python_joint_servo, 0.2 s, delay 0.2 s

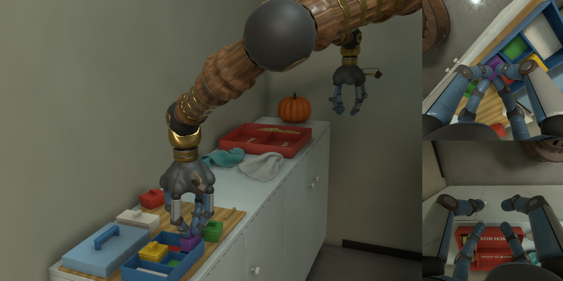R joints -17 78 112 128 114 81 19, 372 -529 947, 0 0 -100, 70 71 0, 51, tips 0 -35 179, 35 0 179, 0 35 179, -35 0 179. L joints 69 82 -121 104 73 -63 -48, 576 427 852, 0 0 -100, -1 100 0, 23, tips 0 21 178, 13 0 179, 0 -21 179, -13 0 179. Torso joints 445. Base. Camera 59 1326 1391, 43 -86 -29, -90 -44 -4
right.servo_j([-0.301, 1.364, 1.961, 2.241, 1.984, 1.408, 0.338])
right.gripper.move(0.051)
right.move_thumb(0.000, -0.035, 0.179)
right.move_index(0.035, 0.000, 0.179)
right.move_middle(0.000, 0.035, 0.179)
right.move_ring(-0.035, 0.000, 0.179)
left.servo_j([1.196, 1.426, -2.107, 1.811, 1.268, -1.094, -0.832])
left.gripper.move(0.023)
left.move_thumb(0.000, 0.021, 0.178)
left.move_index(0.013, 0.000, 0.179)
left.move_middle(0.000, -0.021, 0.179)
left.move_ring(-0.013, 0.000, 0.179)
torso.move(0.445)
base.move(0.000, 0.000, 0.000)

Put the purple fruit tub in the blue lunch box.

right.move_middle(0.000, 0.036, 0.179)
left.servo_j([1.191, 1.409, -2.116, 1.795, 1.255, -1.086, -0.834])
left.gripper.move(0.008)
left.move_thumb(0.000, 0.013, 0.174)
left.move_index(0.000, 0.000, 0.171)
left.move_middle(0.001, -0.009, 0.173)
left.move_ring(-0.001, 0.000, 0.172)
